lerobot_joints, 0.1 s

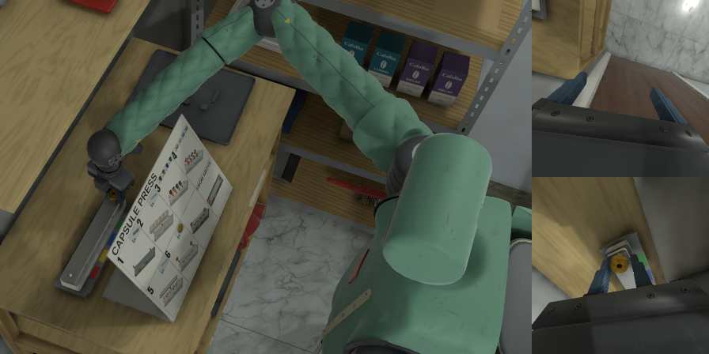R joints 88 45 -114 99 -96 65 162, 772 -255 81, 0 0 -100, -96 28 0, 35. L joints 68 38 -68 86 -108 96 -137, 887 232 209, 0 0 -100, 0 100 0, 110. Torso joints 771. Base. Camera 287 568 1635, 7 -54 -84, -96 -27 10
{"right_j1.pos": 88.0, "right_j2.pos": 45.4, "right_j3.pos": -114.2, "right_j4.pos": 98.9, "right_j5.pos": -96.3, "right_j6.pos": 64.8, "right_j7.pos": 161.9, "right_grip.pos": 32, "left_j1.pos": 67.7, "left_j2.pos": 38.0, "left_j3.pos": -68.0, "left_j4.pos": 85.7, "left_j5.pos": -108.5, "left_j6.pos": 95.9, "left_j7.pos": -136.7, "left_grip.pos": 100, "t1.pos": 771.1, "forward.pos": 0.0, "left.pos": 0.0, "turn_left.pos": 0.0}

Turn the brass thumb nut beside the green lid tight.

{"right_j1.pos": 89.0, "right_j2.pos": 45.2, "right_j3.pos": -115.4, "right_j4.pos": 99.1, "right_j5.pos": -95.7, "right_j6.pos": 64.2, "right_j7.pos": 137.1, "right_grip.pos": 32, "left_j1.pos": 67.8, "left_j2.pos": 38.0, "left_j3.pos": -67.9, "left_j4.pos": 85.8, "left_j5.pos": -108.4, "left_j6.pos": 96.0, "left_j7.pos": -136.6, "left_grip.pos": 100, "t1.pos": 769.2, "forward.pos": 0.1, "left.pos": 0.0, "turn_left.pos": 0.0}
